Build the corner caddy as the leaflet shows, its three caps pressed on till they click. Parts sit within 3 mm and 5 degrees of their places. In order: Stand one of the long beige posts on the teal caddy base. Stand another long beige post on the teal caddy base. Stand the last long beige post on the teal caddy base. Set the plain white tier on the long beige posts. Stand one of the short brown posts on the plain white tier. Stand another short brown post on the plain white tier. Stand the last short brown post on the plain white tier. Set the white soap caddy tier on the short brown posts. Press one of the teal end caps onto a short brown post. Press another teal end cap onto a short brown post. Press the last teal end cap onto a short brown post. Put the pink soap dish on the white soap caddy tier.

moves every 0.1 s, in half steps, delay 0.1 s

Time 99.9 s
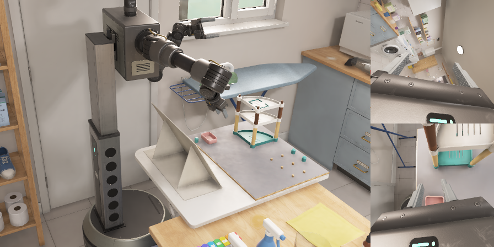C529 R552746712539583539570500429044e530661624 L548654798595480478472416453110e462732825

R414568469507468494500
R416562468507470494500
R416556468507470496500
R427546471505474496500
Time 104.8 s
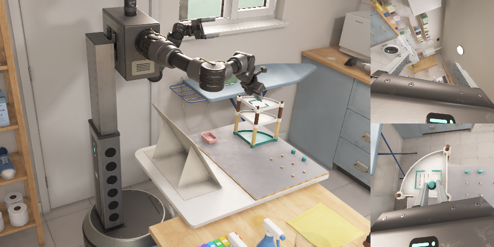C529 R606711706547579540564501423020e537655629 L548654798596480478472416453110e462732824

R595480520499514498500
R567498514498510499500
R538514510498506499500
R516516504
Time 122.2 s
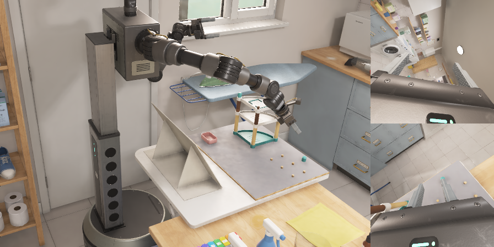C529 R644744671565575507512499401044e550657646 L548653798596480478472416453110e462732825

R539598470502504493500
R536590473500504494500
R528570483500504494500
R518548491
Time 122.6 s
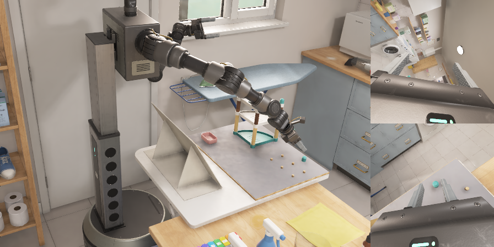C529 R652761665569572506509499400044e554673657 L549654798596480478472416453110e462732825

R507524496
hold
R499502502
hold
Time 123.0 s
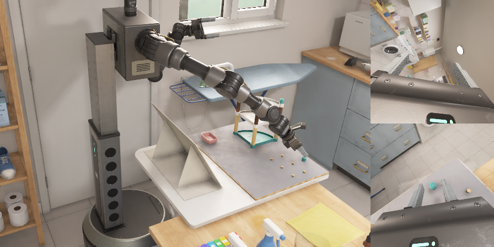C529 R653764665569572506509500400044e554677660 L548653798595480478472416453110e462732825

hold
hold
hold
R501500502
hold
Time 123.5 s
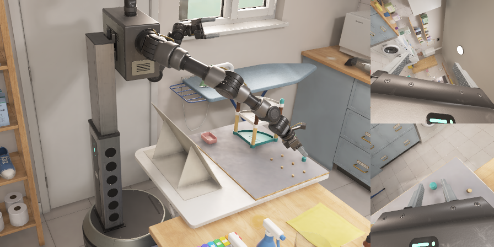C529 R653764665569572506509500400044e554677660 L548654798595480478472416454110e462732825

hold
hold
R502512501
R507524502
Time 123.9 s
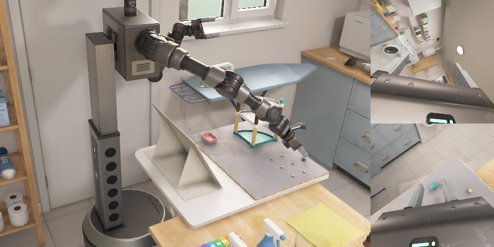C529 R654765665569572506509500400044e554678661 L548653798595480478472416454110e462732825

R509534502
R509534502
R504530501
R501522502
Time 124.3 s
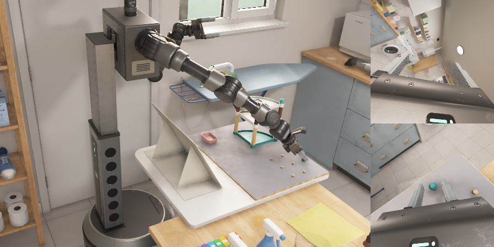C529 R655772665569572506509500400044e553688670 L549654798596480478472416453110e462732825

hold
hold
hold
R500500500502500499460
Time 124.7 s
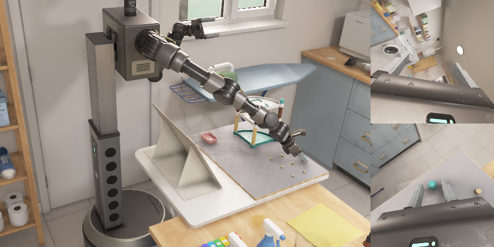C529 R655773665569572506509500400044e553691672 L548653798595480478472416453110e462732825

R500500500502500499460
R500500500500500500460
R500500500500500500469
hold
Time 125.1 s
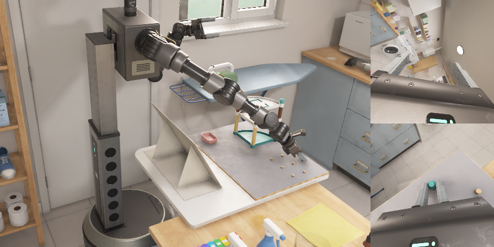C529 R655774665569572506509500400020e553691672 L548654798595480478472416454110e462732825

hold
R500496500
R500482500
R498462501
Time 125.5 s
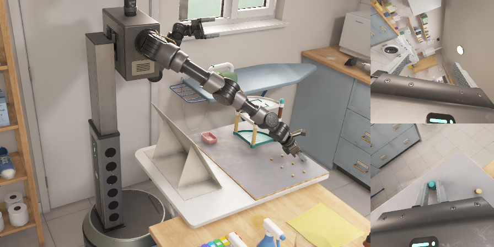C529 R655772665569572506509500400020e553689670 L549654798595480478472416454110e462732825

R487440506500496500500
R473428514501494502500
R455418524501490502500
R441414534500486500500
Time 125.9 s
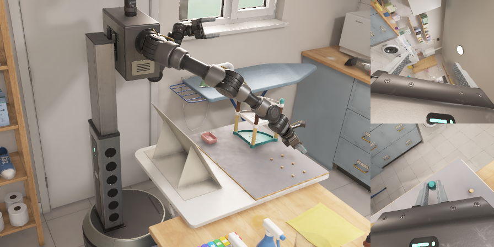C529 R651759668569572509512500401020e553671654 L548654798595480478472416454110e462732825

R432410539500484500500
R430410539501482502500
R432412539501482502500
R433412540500484500500
